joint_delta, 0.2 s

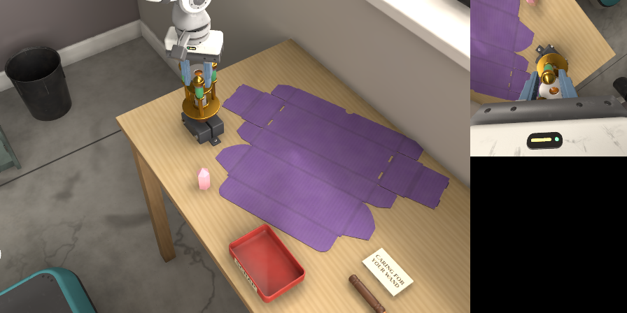R joints 3 39 82 0 59 132, 680 -31 199, 1 0 -100, -71 70 0, 34. Torso joints 482. Camera 292 -730 926, 36 51 -78, 82 -58 -1

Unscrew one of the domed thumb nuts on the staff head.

R498499502496498210478
